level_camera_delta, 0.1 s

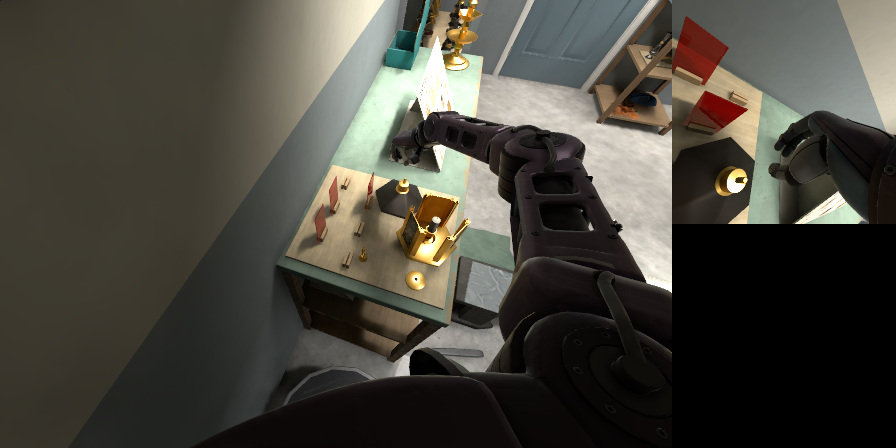R 192 552 594, 17 98 11, -63 2 77, 15, tips 13 25 104, 20 53 105, 6 53 105, -8 34 55, -18 33 50. Base. Head -18 56. Camera 720, 0 83 56, 100 0 0

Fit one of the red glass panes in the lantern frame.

R459500483505470497501t500500500i500500500m500501500r500500500l500500499 B500500500 E501500
